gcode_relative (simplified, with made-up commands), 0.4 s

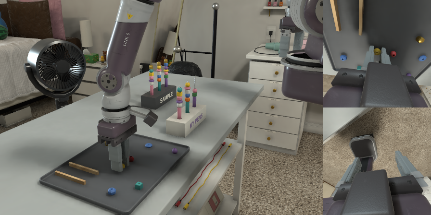R 313 -269 997, 0 0 -100, 0 -100 0, 94. L 401 436 803, 0 0 -100, 31 -95 0, 19. Base. Camera -163 826 1206, 68 -65 -35, -69 -72 -1

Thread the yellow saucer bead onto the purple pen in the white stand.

T1 G91 G1 X0.0 Y0.3 Z0.1
T2 G91 G1 X11.1 Y-45.9 Z50.1 A0.0 B0.0 C0.0 S16.6
